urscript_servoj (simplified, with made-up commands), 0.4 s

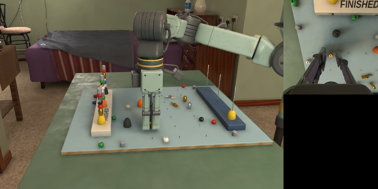R joints 32 101 -81 100 -77 96 -112, 703 162 35, 0 0 -100, 1 -100 0, 28. Torso joints 599. Base. Camera 774 783 355, -7 -93 -37, -100 8 0
servoj([0.5640, 1.7680, -1.4217, 1.7380, -1.3484, 1.6817, -1.9505])
rq_move(195)
set_torso([0.599])
set_base([0.000, 0.000, 0.0000])

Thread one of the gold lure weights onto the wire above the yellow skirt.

servoj([0.5650, 1.7637, -1.4262, 1.7415, -1.3529, 1.6767, -1.9500])
rq_move(237)
